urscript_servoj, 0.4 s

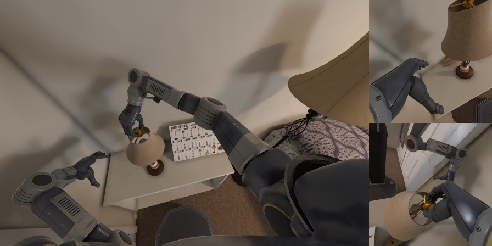R joints -12 79 -64 36 100 -96 -88, 484 121 469, 0 0 -100, -72 69 0, 22, tips 15 24 125, 24 63 126, 6 59 126, -10 40 66, -22 39 59. L joints 19 4 23 111 32 -94 -35, 393 316 343, -2 -21 -98, -100 9 0, 96, tips 15 22 117, 21 -116 120, 4 -117 119, -12 -117 115, -28 -113 96. Torso joints 820. Base. Camera 109 -16 936, 62 -15 -77, -23 -97 0
servoj([-0.2097, 1.3862, -1.1099, 0.6205, 1.7391, -1.6810, -1.5440]) # right
rq_move(198) # right
set_thumb([0.015, 0.024, 0.125]) # right
set_index([0.024, 0.063, 0.126]) # right
set_middle([0.006, 0.059, 0.126]) # right
set_ring([-0.010, 0.040, 0.066]) # right
set_little([-0.022, 0.039, 0.059]) # right
servoj([0.3315, 0.0780, 0.3958, 1.9292, 0.5628, -1.6362, -0.6060]) # left
rq_move(0) # left
set_thumb([0.015, 0.022, 0.117]) # left
set_index([0.021, -0.116, 0.120]) # left
set_middle([0.004, -0.117, 0.119]) # left
set_ring([-0.012, -0.117, 0.115]) # left
set_little([-0.028, -0.113, 0.096]) # left
set_torso([0.820])
set_base([0.000, 0.000, 0.0000])

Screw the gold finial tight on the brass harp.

servoj([0.0163, 1.2838, -1.1593, 1.0661, 1.5998, -1.3491, -0.8711]) # right
rq_move(243) # right
set_thumb([0.016, 0.035, 0.123]) # right
set_index([0.023, 0.057, 0.125]) # right
set_middle([0.006, 0.057, 0.124]) # right
set_ring([-0.010, 0.040, 0.062]) # right
set_little([-0.020, 0.039, 0.056]) # right
servoj([0.3314, 0.0772, 0.3958, 1.9281, 0.5630, -1.6345, -0.6067]) # left
set_index([0.021, -0.118, 0.117]) # left
set_ring([-0.012, -0.116, 0.115]) # left
set_little([-0.028, -0.113, 0.095]) # left
set_base([0.000, 0.000, -0.0002])
